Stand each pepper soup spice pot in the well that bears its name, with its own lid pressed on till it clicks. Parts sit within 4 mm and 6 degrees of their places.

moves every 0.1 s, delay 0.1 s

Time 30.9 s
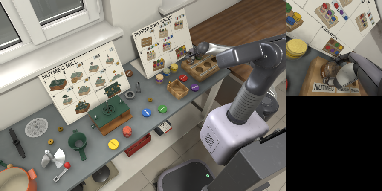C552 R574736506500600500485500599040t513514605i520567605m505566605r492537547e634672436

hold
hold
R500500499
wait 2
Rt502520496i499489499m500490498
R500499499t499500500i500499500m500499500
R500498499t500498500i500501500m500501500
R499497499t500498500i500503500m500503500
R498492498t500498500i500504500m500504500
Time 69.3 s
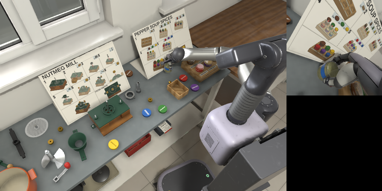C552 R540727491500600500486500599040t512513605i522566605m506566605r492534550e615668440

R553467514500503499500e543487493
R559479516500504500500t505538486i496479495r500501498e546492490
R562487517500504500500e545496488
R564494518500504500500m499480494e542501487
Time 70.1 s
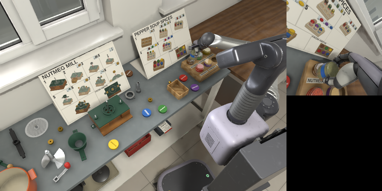C552 R581716503500600500495500600040t514513605i520566605m505566605r492535547e644665432

R563499517500505500500
R562500518500504500500
R560503517500504500500
R549514514
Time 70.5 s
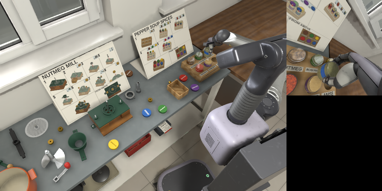C552 R604716509500600500500500600040t514513604i520566605m505566605r492536547e652666426

R536525509500502500500
R520530505
R509526502
R502516500
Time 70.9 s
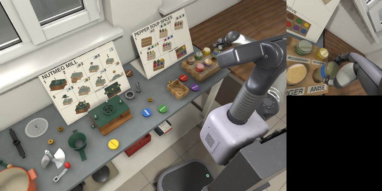C552 R616724512500600499502501600040t514513604i520566605m505566605r492536547e654668425

hold
hold
hold
hold
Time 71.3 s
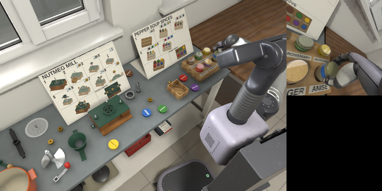C552 R616728512500600500502500600040t514513604i520566605m505566605r492536547e654669425

R499501499
R499503500
R499505500
R499505499
R499506499
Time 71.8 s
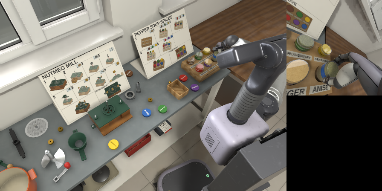C552 R616729512500600500502500600040t514513604i520566605m505566605r492536547e653669426

R499506499e501505500
R500506499
R500505499
R500505499t503538486i498479495
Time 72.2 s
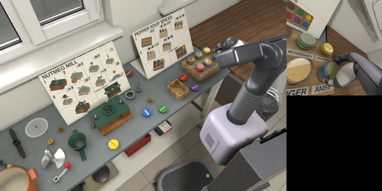C552 R616732512500600500502500600040t514513604i520566605m505566605r492536547e653671426

R499505499
R499506499
R499506499
R500506499
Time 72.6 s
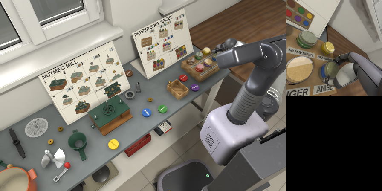C552 R616734512500600500502500600040t513513604i521566605m505566605r492536547e653671426

R499505499
Rt503537486
hold
R500500499
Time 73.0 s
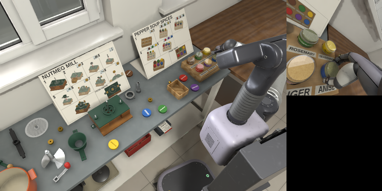C552 R616736512500600500502500600040t513513604i521566605m505566605r492536547e653672426

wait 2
R500499499t501520496i499490499m500490498
R500498499t499500500i500499500m500499500
Rt500499500i500502500m500501500
R499496499t500498500i500503500m500503500
R499490499t501498500i500504500m500504500
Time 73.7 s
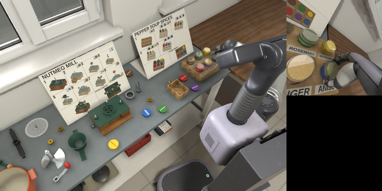C552 R616735512500600500502500600045t513510605i521568605m505568605r492536547e653672426

R497481498t500491499i500507500m500508500r500499502
R493469493t500487500i499513500m500513500r500499504
R486462486500498500500t500490500i499509500m500509500r500498506
R475466475500496500500t500495500i499504500m500504500r500499505
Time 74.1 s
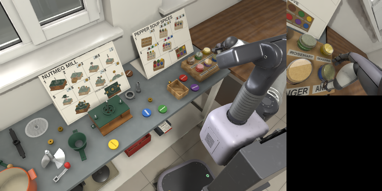C552 R614727510500600500502500600067t513499605i520580606m505579606r492534550e655669425

R464476464500494500500r500499505
R457487457500493500500t500501500r500500503
R453494453500491500500
R452498452500491500500e502502499
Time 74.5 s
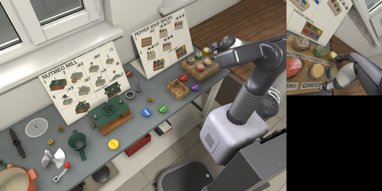C552 R600721497500600500494500600068t513499604i520580606m505579606r492534555e657667422

R452500452500490500500
R452500452500490500500
R452499452499489500500
R452499452499489500500
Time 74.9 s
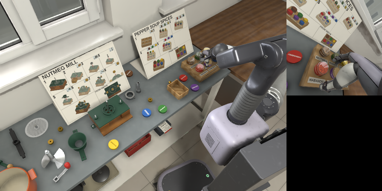C552 R584721481500600501481499598067t513499604i520580606m505579606r492534555e656667424

R451499452499489500500
R452500452500489500500e479499515
R452500452500489500500e474500517
R452500452500489500500
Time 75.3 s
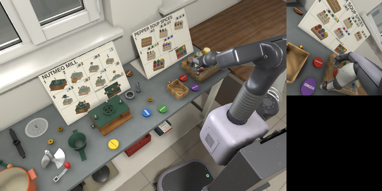C552 R567721464500600500469500595067t513499604i520580606m505579606r492534555e649667429

R452499452500489500500
R451499452500489500500
R452499452500489500500e456498518
R452500452500489500500e451499516
